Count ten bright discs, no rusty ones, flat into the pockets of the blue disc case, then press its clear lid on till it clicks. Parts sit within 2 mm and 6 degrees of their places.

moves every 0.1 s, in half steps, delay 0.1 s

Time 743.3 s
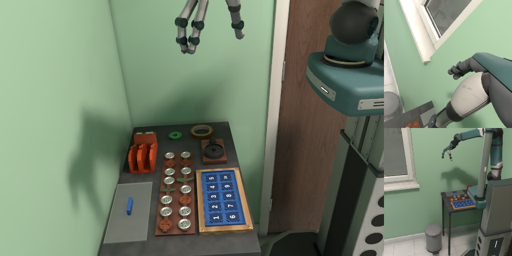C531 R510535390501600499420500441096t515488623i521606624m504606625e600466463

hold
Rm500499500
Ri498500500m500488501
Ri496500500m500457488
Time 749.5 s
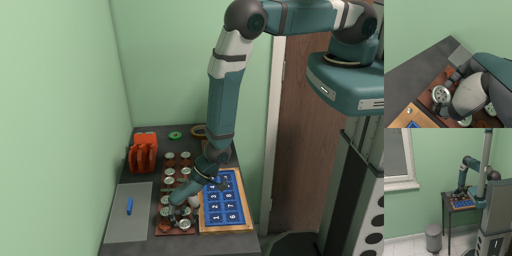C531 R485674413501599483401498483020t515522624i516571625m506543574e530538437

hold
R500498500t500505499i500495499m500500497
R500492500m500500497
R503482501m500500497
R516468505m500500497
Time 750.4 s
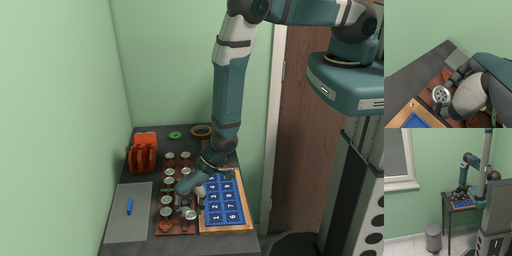C531 R493666415501599483402498483019t515523624i515570625m506544567e532528437

R575520516
R550534509499498498500
R527536503
R510522501502498499500
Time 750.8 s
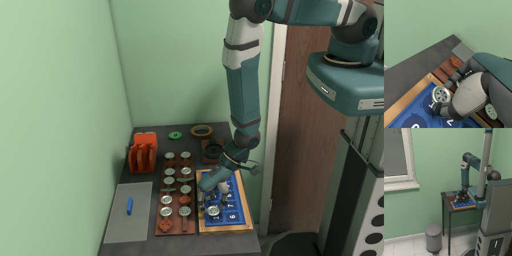C531 R508668418502598483402498481019t515523624i515570625m506544567e533530435

R503508501
R500502500500500500500
R500500500
R500500500t500504500i500497500
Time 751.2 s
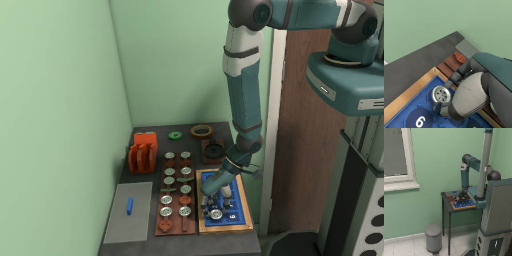C531 R509671418502599483402499480019t515523624i515570625m506544567e532532435

R500506500t500501500i500499500
R499512498t500499500i500501500
R499510498t500496500i500503500
R499502498t500495500i500505500
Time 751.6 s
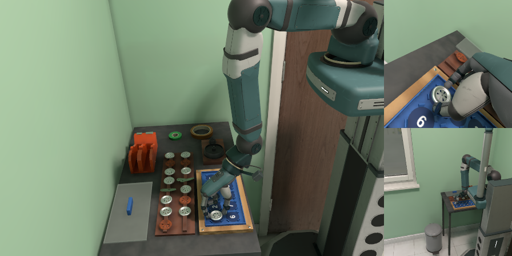C531 R509673418502599483402499480020t515522624i515571625m506544567e532534435

R500490500
R495478503503498501500i500504500m500500502
R479466507t500498500m500500504
R461460512503502501500m500500505
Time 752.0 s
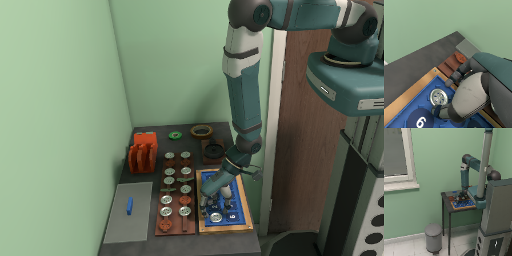C531 R509671418502599484402498479027t515518624i515576625m506543567e532532435

R445468516504504500500m500500505
R435482519505504502500
R434498520505504502500m500500502
R436510521m500500501
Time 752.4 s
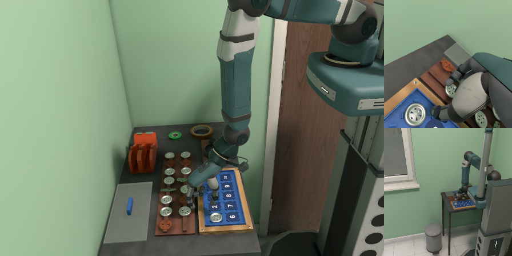C531 R498665421501599487402498481029t515516624i515577625m506543573e532526440

R449520519505502502500
R465526515
R480524509503500501500
R491520505
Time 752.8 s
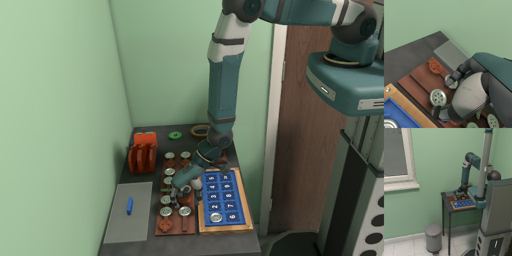C531 R486669425500599490402499483029t515516624i515577625m506543574e529532444

R496512502
hold
hold
hold
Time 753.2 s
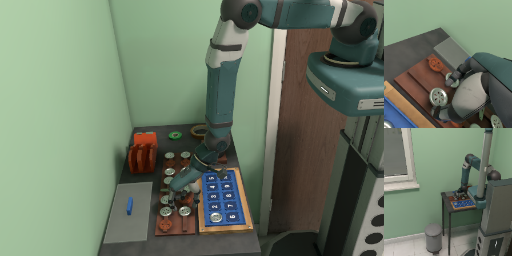C531 R485671425500600490402499482029t515516624i515577625m506543574e528533444

R500512500t500505500i500495500
R500522500
R500516500i500495500
Rt500504500i500495500
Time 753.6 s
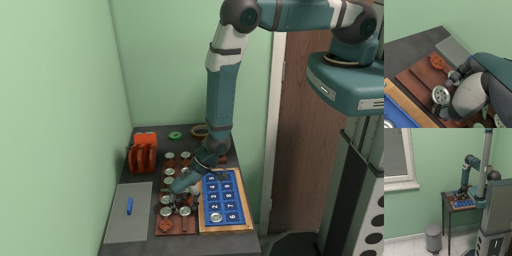C531 R485674425500600490402499482023t515520624i515573625m506543574e528535444

Rt500504500i500495500
Ri500498500
Rt500502499i500497499
Rt501504499i501495499m500500497
hold
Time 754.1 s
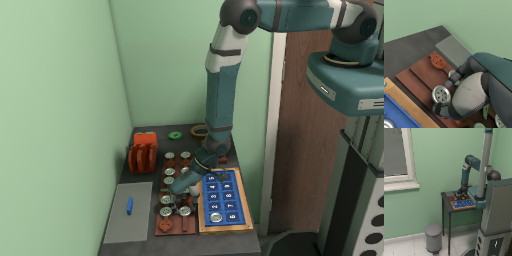C531 R485674425500600490402498482020t515522624i515571625m506543574e528536444

Rt501505499i501494499m500500497
Rt500505499i500495499m500500497
R500494500m500500497
R503482501m500500497
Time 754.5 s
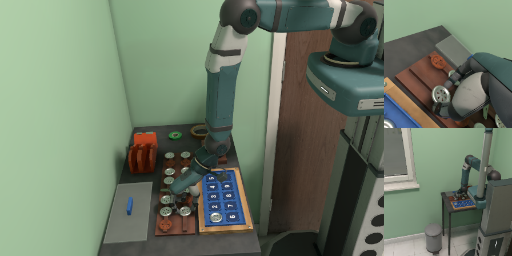C531 R485674425500600490402498482019t515522624i515570625m506543570e528536444

R515466503500498500500
R533456507
R559460511500498500500
R581474515500498500500
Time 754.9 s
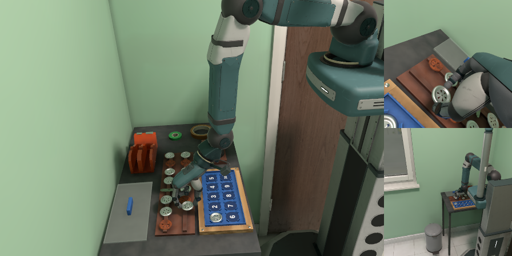C531 R489668426500600490402498482019t515522624i515570625m506543567e529529444

R585500513500496500500
R574524510
R549536507
R525536504
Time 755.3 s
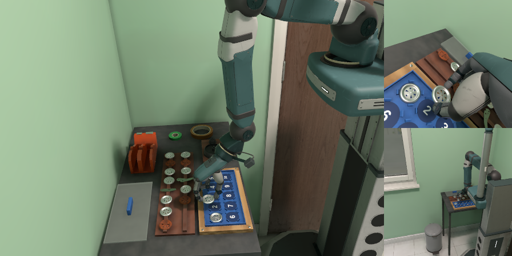C531 R505667429500600490402498480019t515522624i515570625m506543567e530527443

R508524502
hold
hold
hold
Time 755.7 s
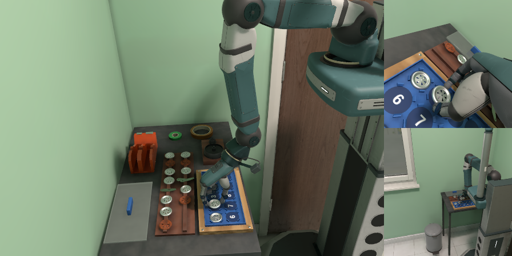C531 R509672429500600490402498480019t515522624i515570625m506543567e529533442

R501504497502498499500t500503500i500498500
R501508497t499500500i500499500
R501506497500500500500t500498500i500502500
R500498500t500496500i500504500
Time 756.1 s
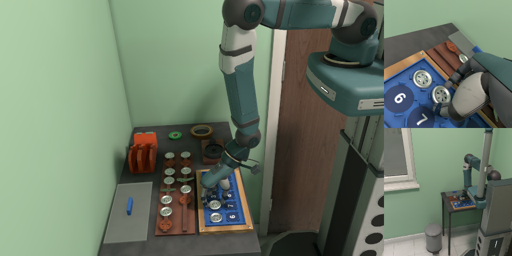C531 R509673429501600491402499479020t515521624i515571625m506543567e529533442

R498488501t500494500i500507500m500500502
R494480501t500496500m500500504
R478468505m500500505
R460458510503502501500m500500504
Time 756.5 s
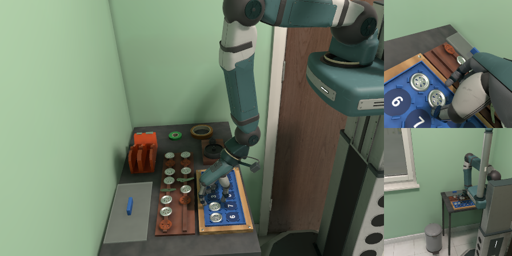C531 R508670429500600491402498479029t515516624i515577625m506543570e530531442

R434460518503504501500m500500503
R412470523503508501500
R400484525503508501500
R400498525504506500500
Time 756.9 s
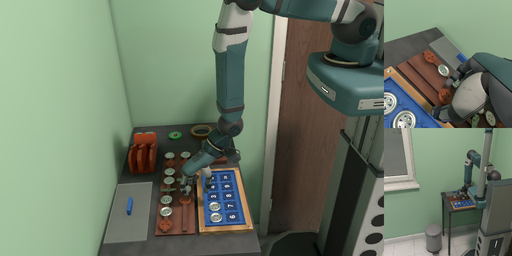C531 R492663433499600493401498483029t515516624i515578625m506543574e530523447

R411512524503506501500
R423522522503504501500
R442528516503502501500
R463530511503500501500
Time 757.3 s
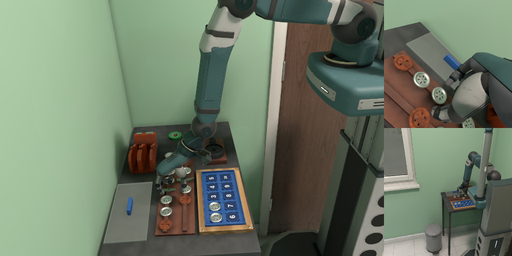C531 R474666437500600495401499486029t515516624i515578625m506543574e528528452

R481526508
R493520504
R498512501
hold
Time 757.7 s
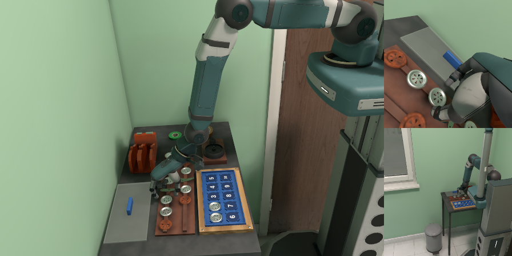C531 R470671439499600496401499486029t515516624i515578625m506543574e526535453

hold
hold
R498512501t500505500i500495500
R498522501
R501518502i500495500
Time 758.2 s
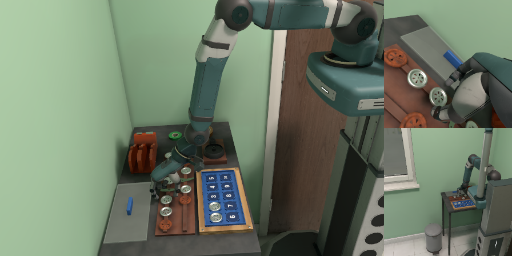C531 R470672439499600496401499486028t515517624i515577625m506543574e525537453

Rt500504500i500495500
Ri500495500
Rt500503500i500495500
Rt500501500i500497500
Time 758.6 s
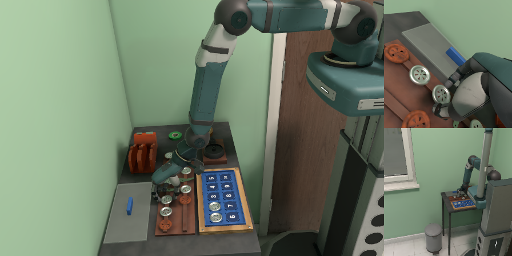C531 R470674439499600496401499486021t515521624i515572626m506543574e525539453

Rt501504499i501496499m500500498
Rt501506499i501494499m500500497
Rm500500497
R500498500m500500497
R500492500m500500497
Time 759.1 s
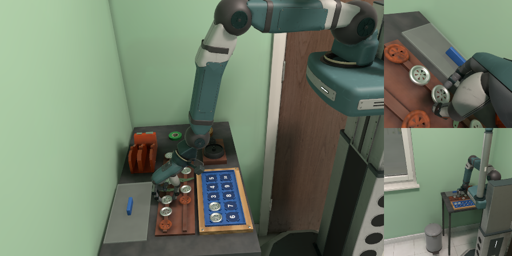C531 R470674439499600496401499486020t515522624i515570626m506543571e525539453

R503484501m500500497
R516468500t500506499m500501498
R530456502m500501498
R549454503500498500500
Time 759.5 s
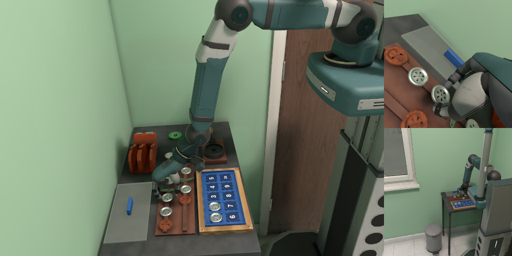C531 R471671439499600496401499486020t515522624i515570626m506543568e526535453

R568464504
R575476504500498500500
R580488504500498500500
R580500504
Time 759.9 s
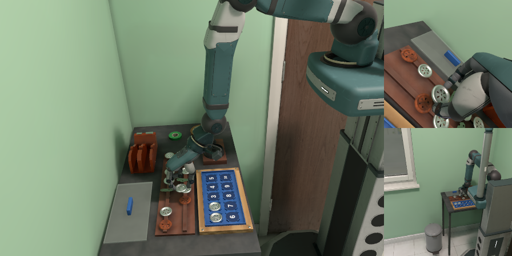C531 R485663440499600496401498485020t515522624i515570626m506544566e529524453

R580510504499496498500
R575526504
R567536502500496500500
R546540500
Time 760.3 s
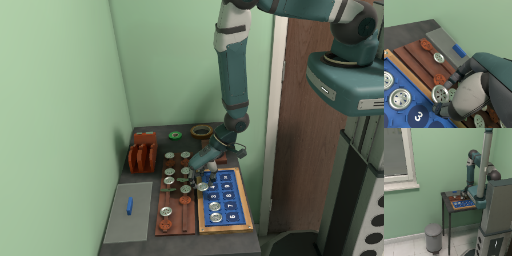C531 R502665441499600496401498483020t515522624i515570626m506544566e529525451

R523538501
R507524501
hold
hold
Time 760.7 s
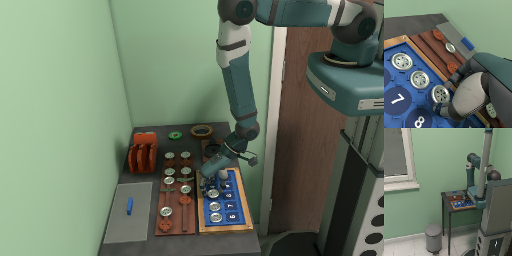C531 R508672441499600496402498482020t515522624i515570626m506544566e527532450

hold
R503504501t500503500i500497500
R503508501t500501500i500499500
Rt500498500i500502500
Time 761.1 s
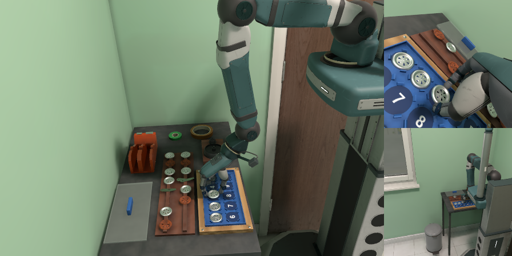C531 R509673441499600496402498482020t515522624i515570626m506544566e527533450

R500500500t500496500i500504500
R500490500t500493500i500508500m500500502
R497478504t500495500m500499505
R489466517502504499500t500498500i500504499m500500506
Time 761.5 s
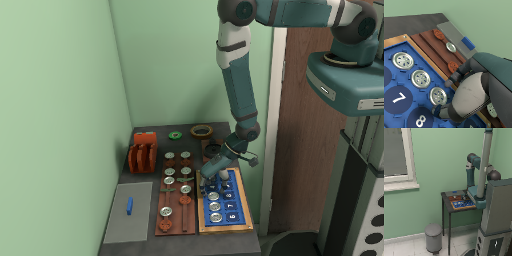C531 R508672441499600496402498482028t515517624i515576626m506544567e527533450

R478458535502510499500i500500499m500500505
R467462548500514500500m500500503
R461472558500516500500
R458482562502516499500m500500501
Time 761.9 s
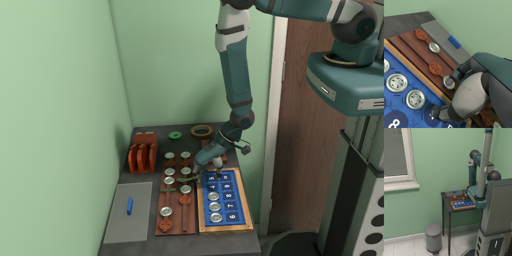C531 R503664449499600496401498490029t515516624i515578625m506544573e528524456

R458490564502516499500
R457498567503516501500
R457506567501514502500
R458516564502514499500
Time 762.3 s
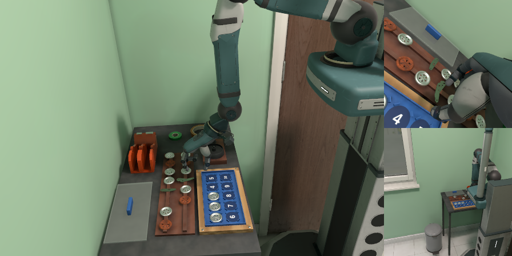C531 R494662462498600497400498501029t515516624i515577625m506544574e528522466

R460522561502512499500
R470528549501510502500
R480530534501506502500
R490526519
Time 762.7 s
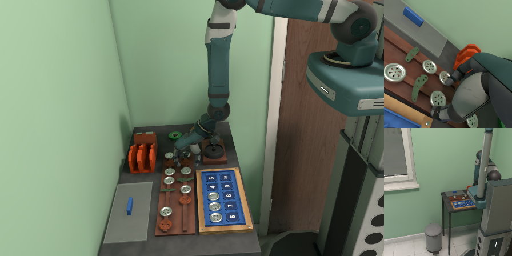C531 R486668473498600498400499510029t515516624i515577625m506544574e526527474

R496520509
R499512503
hold
R501500502
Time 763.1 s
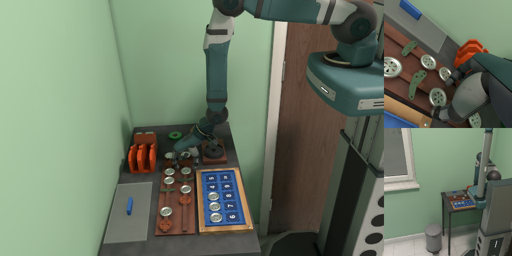C531 R485671475498600499401498510029t515516624i515577625m506544574e525531476

R501500502
R500502500t500505500i500496500
R500512500
R501522502500502500500i500496500
R501518502t500504500i500496500
R500506500500500500500t500504500i500496500
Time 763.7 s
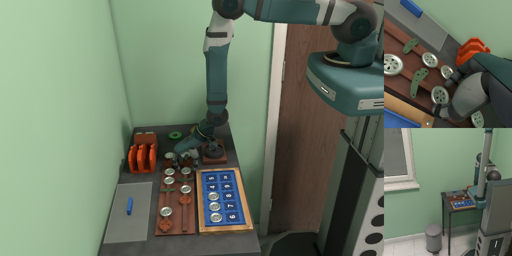C531 R485674475498600498401499511023t515520624i515574625m506544574e525534476

Rt500504500i500496500
Rt500501500i500499500
Rt501503499i501497499m500500498
Rm500500497
Rt500505499i500495499m500500497
Ri500495500m500500497
